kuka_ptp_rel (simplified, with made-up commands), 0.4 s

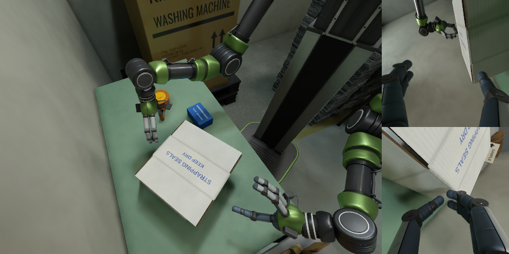R joints 16 28 83 4 -107 -66, 679 -288 997, 46 53 -71, 42 57 71, 5, tips 0 -11 146, 12 11 146, -12 11 147. L joints 9 13 84 56 -73 -97, 634 81 1038, 30 -95 12, 39 0 -92, 126, tips 0 72 146, 12 -71 147, -12 -71 147. Torso joints 690. Base. Camera 793 55 1553, -36 -41 -84, -69 72 -5

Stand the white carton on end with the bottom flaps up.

R: PTP_REL {A1 7.85, A2 3.88, A3 -7.64, A4 2.24, A5 3.75, A6 -3.90}
R: GRIP(4.4)
L: PTP_REL {A1 -0.34, A2 0.03, A3 -0.67, A4 0.07, A5 0.64, A6 -0.35}
